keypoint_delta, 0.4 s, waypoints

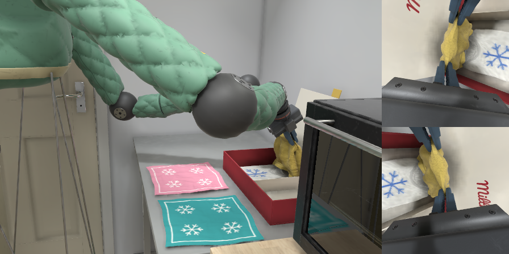R 359 349 1128, 48 81 34, 81 -56 18, 6. L 336 349 1230, 58 80 -14, -81 56 -18, 6. Base. Camera 506, 0 26 97, 100 -1 0

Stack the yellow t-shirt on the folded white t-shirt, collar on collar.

R418554482455517488452531488 L418553482456518490453532489 B500500500
